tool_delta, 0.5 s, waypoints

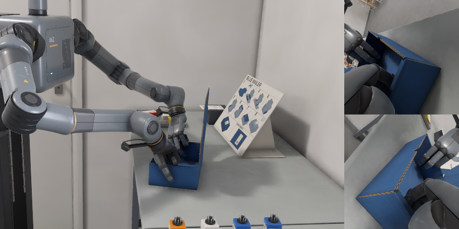R 27 559 1265, 42 89 -18, 21 10 97, 34, tips 16 21 123, 26 72 125, 6 72 125, -13 39 66. L 71 559 1499, 46 89 -3, 29 -12 95, 34, tips 17 -21 123, 26 -72 125, 6 -72 124, -13 -40 67. Base. Camera 600, 1 27 96, 100 -5 0

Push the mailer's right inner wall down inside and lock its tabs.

R482491465492514505501t500501500i500500500m500499500r500503506 L482503461504513481501t500500500i500500500m500501500r500500501 B500500500
